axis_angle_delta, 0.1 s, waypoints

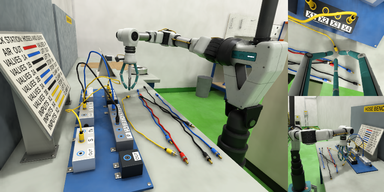R 490 -370 67, -1 0 -100, -18 -98 0, 24, tips 0 -18 200, 16 9 200, -16 9 200. Base. Camera 682 523 354, -29 -89 -35, -96 29 6

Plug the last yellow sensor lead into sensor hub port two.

position: 0.3 0.5 -1.9; rotation: 0.75 -0.48 0.46 0.1; gripper: 2.4; thumb: 0.0 0.0 0.0; index: 0.0 0.0 0.0; middle: 0.0 0.0 0.0
base: 0.0 0.0 0.0
